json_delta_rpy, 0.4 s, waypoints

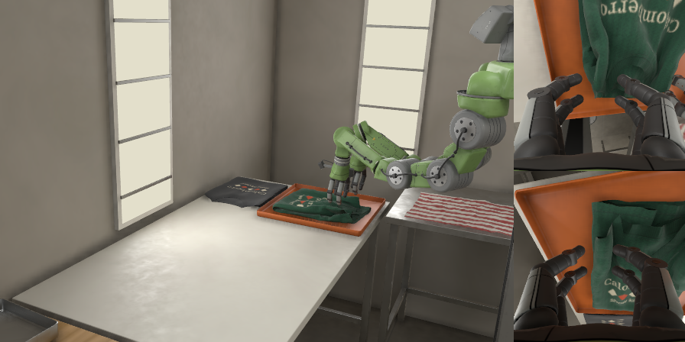R 547 -321 94, 8 -9 -99, 9 99 -8, 40, tips 19 -28 146, 18 28 146, -18 28 146, -18 -28 146. L 562 -131 110, 8 -17 -98, -1 -98 17, 51, tips 19 33 147, 18 -33 147, -18 -33 146, -18 34 146. Base. Camera 21 1792 779, 40 -87 -28, -90 -43 3

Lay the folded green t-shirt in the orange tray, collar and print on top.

{"right": {"position": {"x": 11.9, "y": 1.3, "z": -58.8}, "rotation": {"roll": 2.5, "pitch": 2.1, "yaw": 0.0}, "grip": 0.39, "thumb": {"thumb_x": 0.0, "thumb_y": -5.0, "thumb_z": 0.0}, "index": {"index_x": 0.0, "index_y": 5.0, "index_z": 0.0}, "middle": {"middle_x": 0.0, "middle_y": 5.0, "middle_z": 0.0}, "ring": {"ring_x": 0.0, "ring_y": -5.0, "ring_z": 0.0}}, "left": {"position": {"x": 8.5, "y": -10.2, "z": -55.0}, "rotation": {"roll": 0.1, "pitch": 1.7, "yaw": 0.0}, "thumb": {"thumb_x": 0.0, "thumb_y": 0.2, "thumb_z": -0.4}, "index": {"index_x": 0.0, "index_y": -0.4, "index_z": 0.2}, "middle": {"middle_x": 0.0, "middle_y": 0.0, "middle_z": -0.4}, "ring": {"ring_x": 0.0, "ring_y": -0.3, "ring_z": 0.0}}}
